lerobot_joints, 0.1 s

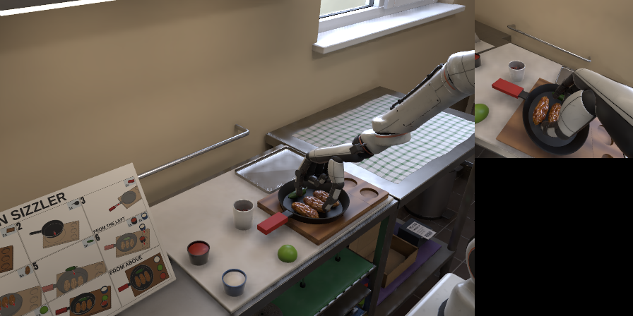R joints 27 11 127 -99 -37 108, 570 -88 75, 3 30 -95, 100 1 4, 47, tips 21 19 176, 21 114 178, 9 62 105, -14 57 94, -30 56 85. Torso joints 529. Base. Camera -54 759 798, 64 -58 -50, -67 -75 0
{"j1.pos": 26.8, "j2.pos": 11.0, "j3.pos": 126.5, "j4.pos": -99.0, "j5.pos": -37.0, "j6.pos": 107.8, "grip.pos": 35, "thumb_x.pos": 21.5, "thumb_y.pos": 18.9, "thumb_z.pos": 176.2, "index_x.pos": 21.2, "index_y.pos": 113.5, "index_z.pos": 178.1, "middle_x.pos": 9.3, "middle_y.pos": 61.5, "middle_z.pos": 104.8, "ring_x.pos": -13.8, "ring_y.pos": 57.3, "ring_z.pos": 93.9, "little_x.pos": -30.2, "little_y.pos": 55.6, "little_z.pos": 84.5, "t1.pos": 529.3, "forward.pos": 0.0, "left.pos": 0.0, "turn_left.pos": 0.0}

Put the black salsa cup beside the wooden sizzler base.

{"j1.pos": 24.5, "j2.pos": 7.6, "j3.pos": 126.3, "j4.pos": -102.9, "j5.pos": -37.8, "j6.pos": 108.7, "grip.pos": 35, "thumb_x.pos": 21.4, "thumb_y.pos": 18.9, "thumb_z.pos": 176.2, "index_x.pos": 21.7, "index_y.pos": 113.6, "index_z.pos": 178.0, "middle_x.pos": 9.3, "middle_y.pos": 61.5, "middle_z.pos": 104.9, "ring_x.pos": -13.9, "ring_y.pos": 57.3, "ring_z.pos": 93.2, "little_x.pos": -29.9, "little_y.pos": 55.8, "little_z.pos": 84.6, "t1.pos": 529.2, "forward.pos": -0.1, "left.pos": -0.2, "turn_left.pos": 0.0}
